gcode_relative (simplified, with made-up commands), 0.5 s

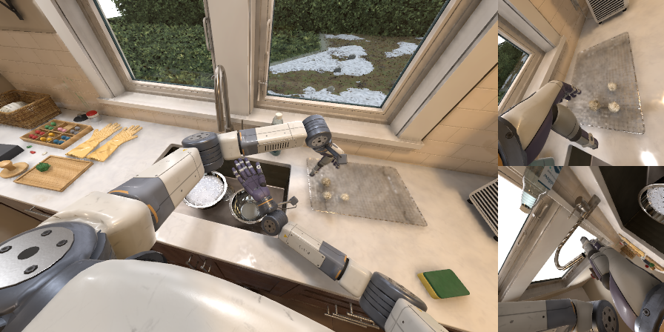R 500 169 1128, 30 36 88, 56 68 -47, 29, tips 56 104 74, 27 143 97, 4 153 102, -17 142 101, -40 123 85. L 617 -85 1067, 1 0 -100, -69 72 -1, 96, tips 15 11 123, 21 -104 125, 4 -106 125, -12 -104 122, -27 -101 104. Base. Head 22 48. Camera 123 30 1547, 62 25 -74, 38 -93 0

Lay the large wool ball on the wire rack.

T1 G91 G1 X0.0 Y0.0 Z0.0 A0.0 B0.0 C0.0 S29.5
T2 G91 G1 X-53.2 Y48.9 Z65.2
T2 M100 (index) -0.5 -1.3 -0.6
T2 M100 (ring) 0.0 -1.1 0.8
